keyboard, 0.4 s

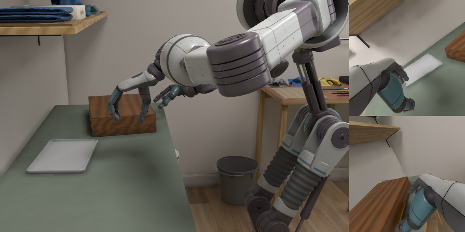R -73 472 1800, -80 56 -20, -24 0 97, 68, tips 21 -2 153, 21 118 155, 9 55 93. L -153 378 1262, -14 99 -1, 99 14 2, 59, tips 21 -18 153, 30 -98 155, 6 -98 154. Base. Camera 553, 0 29 96, 100 0 0

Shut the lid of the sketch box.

R> d13 r37 w43 z8 thumb 0 -4 0 index 0 3 0
